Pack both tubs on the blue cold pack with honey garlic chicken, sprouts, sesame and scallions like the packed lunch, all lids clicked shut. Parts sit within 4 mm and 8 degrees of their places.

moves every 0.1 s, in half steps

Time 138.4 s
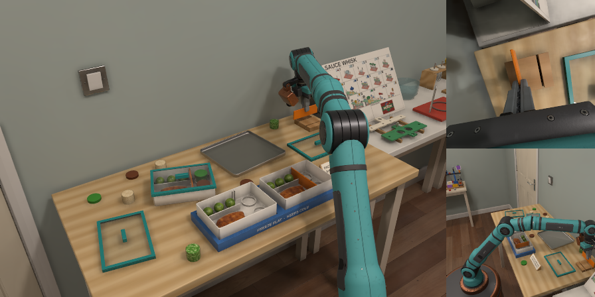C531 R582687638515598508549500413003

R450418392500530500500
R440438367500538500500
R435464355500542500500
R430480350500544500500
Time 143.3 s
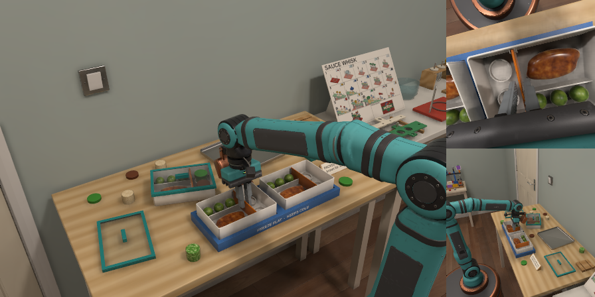C531 R512693488509598484415499448014

hold
hold
hold
hold
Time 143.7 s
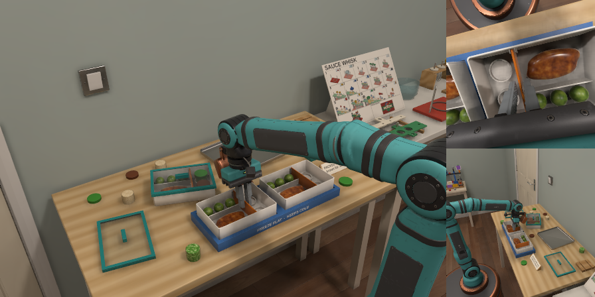C531 R512693488509598484415499448014

hold
hold
R501470498
R498444499
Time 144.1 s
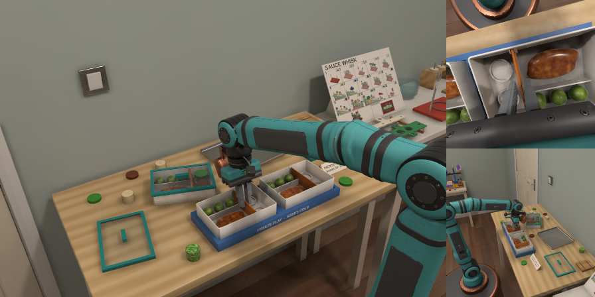C531 R511691488509598484415499448014

R487430506502494501500
R471440517502486501540
R437464541503470502540
R403484563503456502528
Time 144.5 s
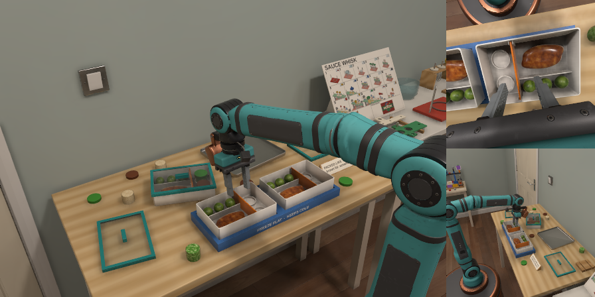C531 R505681492509599486421499439056

R378500577505444504500
R366506583505440504500
R363506584506438506500
R363506586505438506500
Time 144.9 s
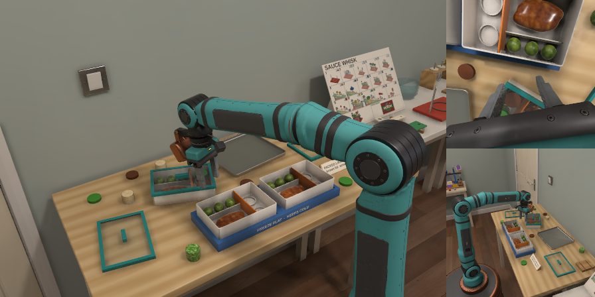C531 R482682506511599493447500415056

R362506586505436507500
R363508586502436508500
R363508585501436508500
R362506585503438509500
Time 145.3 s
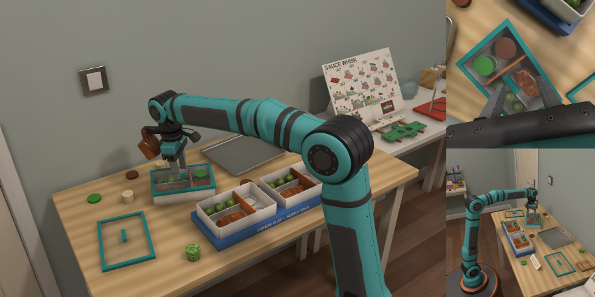C531 R458684521509600498483499402056

R364506586502438510500
R362506586501438508500
R363506585500438508500
R361506584500438508500
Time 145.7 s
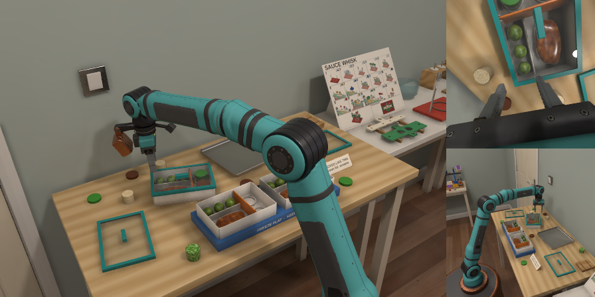C531 R434685536505600501519500402056

R366510581499440508500
R374518576498442508500
R406532558498456506500
R442540537498472504500
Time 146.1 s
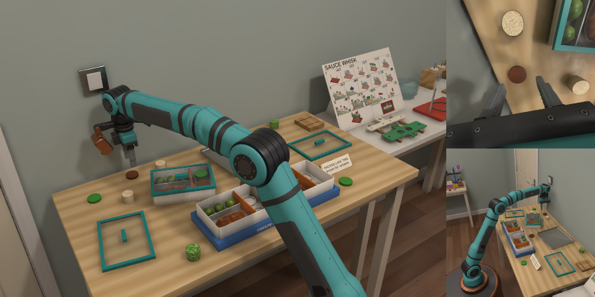C531 R413690548501600500549499413056

R477530517501488503500
R494514506501496503500
hold
hold
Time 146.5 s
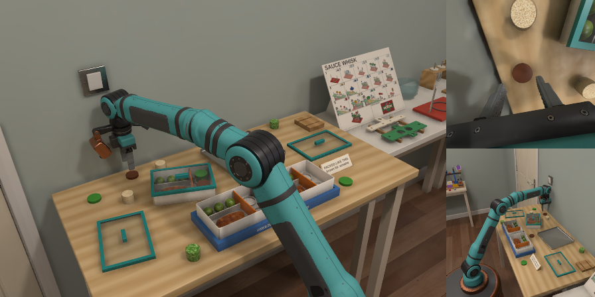C531 R411693550500600500552500415056

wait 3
R503496499
R503494499
hold
hold
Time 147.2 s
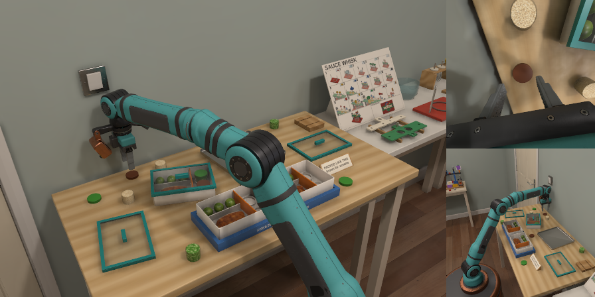C531 R411693550500600500552500415056

hold
R508514498
R511530497
R514548497
R509552496
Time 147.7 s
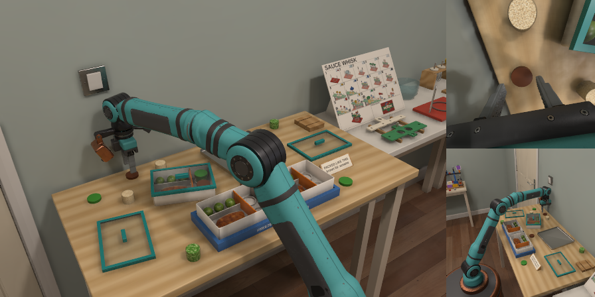C531 R412697549500600500552500415056

R507544497
R504530498
R503514499
R503504499
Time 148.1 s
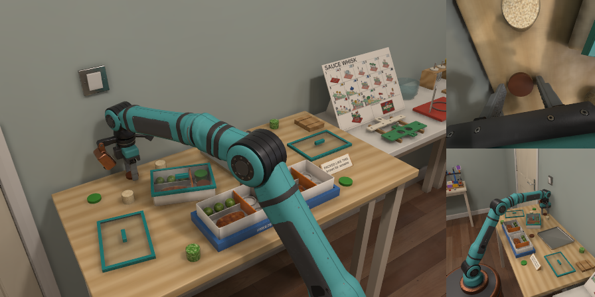C531 R413704549500600500552500415056

hold
hold
hold
R503496499500500500460
R503496499500500500460
